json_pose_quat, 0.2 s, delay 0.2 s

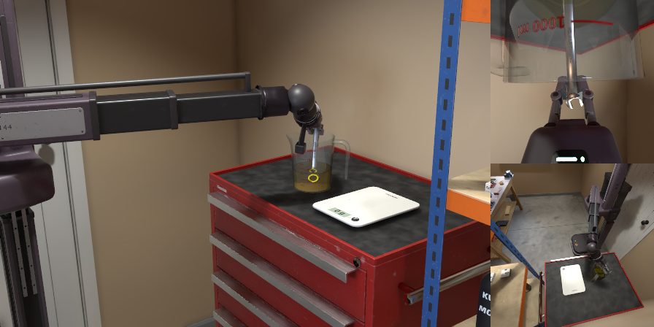R 245 895 152, -46 64 -61, -81 -59 -1, 16. Camera 1535 -167 614, -80 51 -31, 55 84 -3
{"arm": {"position": [0.245, 0.895, 0.152], "rotation": [0.203, -0.802, 0.405, 0.390], "gripper": 0.016}}

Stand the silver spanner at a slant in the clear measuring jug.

{"arm": {"position": [0.246, 0.895, 0.148], "rotation": [0.204, -0.800, 0.405, 0.392], "gripper": 0.000}}
